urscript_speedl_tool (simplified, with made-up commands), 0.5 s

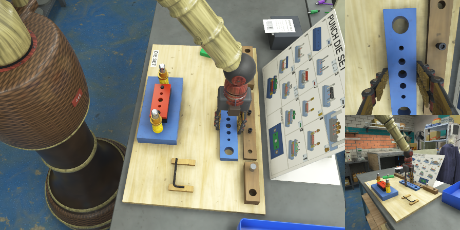R 138 876 522, 0 100 0, 100 0 -7, 55. Base. Camera 1774, -5 84 54, 100 5 0

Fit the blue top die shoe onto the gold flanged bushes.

speedl(in_tool([0.023, -0.086, -0.154, 0.01, 0.00, 0.00]), a=5)
rq_move(169)
set_base([0.000, 0.000, 0.000])
